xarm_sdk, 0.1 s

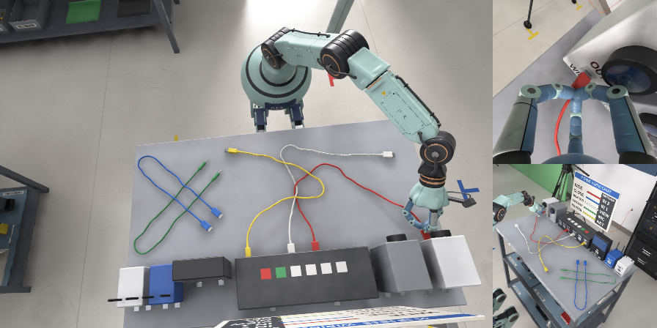R 714 305 37, 67 -2 -74, 24 -94 25, 1, tips 0 -9 133, 5 3 131, -7 7 134. Base. Camera 832 -162 948, -39 -2 -92, 10 99 -7
arm.set_servo_cartesian([713.8, 305.2, 36.6, 161.6, -39.0, 25.9])
arm.set_gripper_position(3)
arm.move_thumb(0.0, -9.0, 133.4)
arm.move_index(5.1, 2.9, 130.6)
arm.move_middle(-7.4, 6.6, 133.8)
base.move(0.0, 0.0, 0.0)

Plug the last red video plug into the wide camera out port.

arm.set_servo_cartesian([717.6, 306.7, 40.7, 158.7, -41.8, 27.6])
arm.set_gripper_position(0)
arm.move_thumb(0.0, -0.5, 127.9)
arm.move_index(-1.3, -0.6, 126.2)
arm.move_middle(2.2, -1.4, 125.3)
base.move(0.1, 0.0, 0.0)
